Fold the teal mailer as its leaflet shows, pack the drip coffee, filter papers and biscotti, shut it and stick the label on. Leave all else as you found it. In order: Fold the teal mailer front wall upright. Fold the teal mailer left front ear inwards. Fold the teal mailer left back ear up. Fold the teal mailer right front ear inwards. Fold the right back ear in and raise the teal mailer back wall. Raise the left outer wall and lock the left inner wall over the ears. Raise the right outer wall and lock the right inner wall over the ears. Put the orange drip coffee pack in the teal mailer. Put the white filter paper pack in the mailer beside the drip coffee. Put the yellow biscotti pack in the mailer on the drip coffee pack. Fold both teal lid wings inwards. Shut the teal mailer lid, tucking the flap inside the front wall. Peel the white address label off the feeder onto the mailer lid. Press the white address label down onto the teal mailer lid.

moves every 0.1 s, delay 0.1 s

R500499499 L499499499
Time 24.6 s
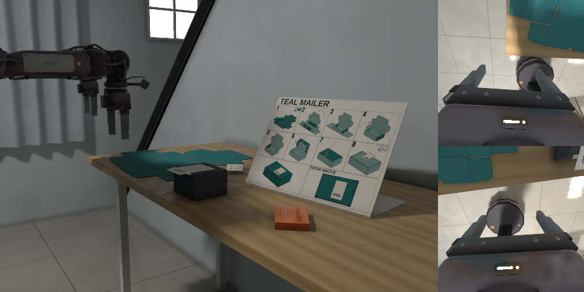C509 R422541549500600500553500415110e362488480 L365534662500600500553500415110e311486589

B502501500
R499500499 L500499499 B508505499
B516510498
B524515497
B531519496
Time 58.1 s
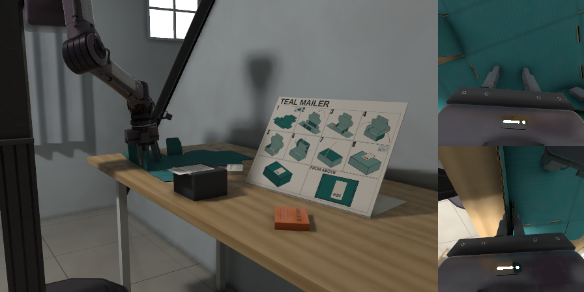C509 R430574602505600508589492546015e409481520 L438578639526597501506500400051e362477680

R503473502
R508455504500501501506
R517451504500508502500
R527457502500517502513
R540474497500529503500 L501513502
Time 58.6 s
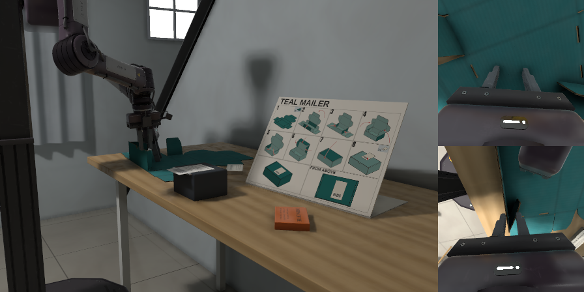C509 R436553604504600508594494534035e397484526 L438578639526597501506500400050e362477680

R551491494499538505513
R555498494499541505500
R555501495500542505513
R554509499499542504500
R550519504499542504513
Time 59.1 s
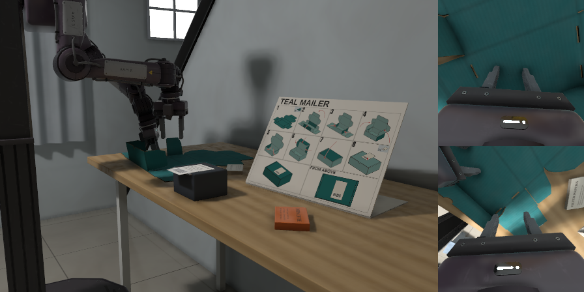C509 R462551601500600507595502467061e397488547 L438578639526597501506500400050e362477680

R544530508499542504500
R537538511499541503506
R526546510498533502500
R516548506499522501500
R508531501499511500500
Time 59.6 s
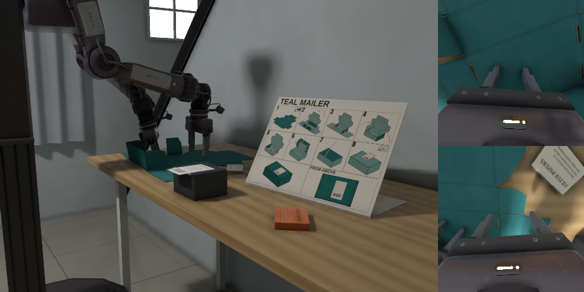C509 R480571606497600505552506415080e415485555 L438578639526597501506500400050e362477680

R503511499500504499500
hold
hold
hold
hold
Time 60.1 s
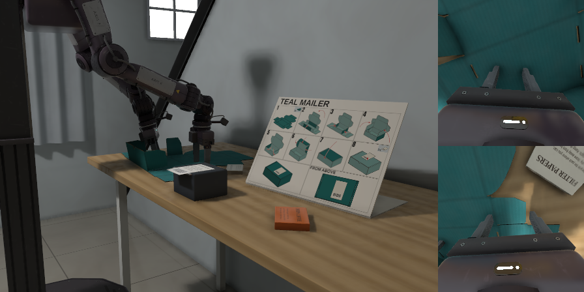C509 R481576606498600505546506411080e416485556 L438578639526597501506500400050e362477680

hold
R501501499
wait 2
R500501500
hold
R501504501
R501509502
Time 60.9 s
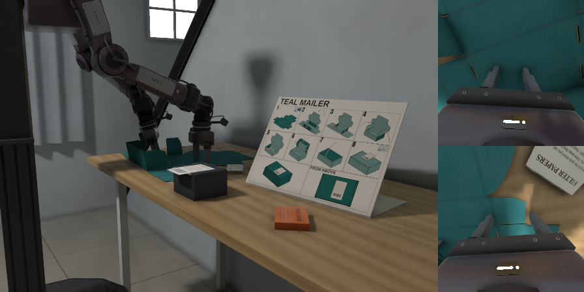C509 R481576606498600505546505411080e417485556 L438578639526597501506500400050e362477680

R499509505
R497505508
R497500508501499501500
R498497505504499502500
R498491504508500503500
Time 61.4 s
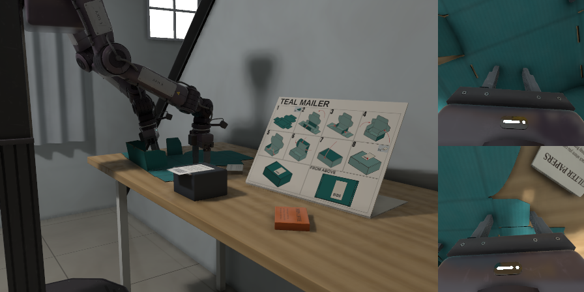C509 R481578607497600506546507412081e417484557 L438578639526597501506500400050e362477680

R498486505511500504500
R497482506514500505500
R497479508517500506500
R495475511520501506500
R493473515523501506500
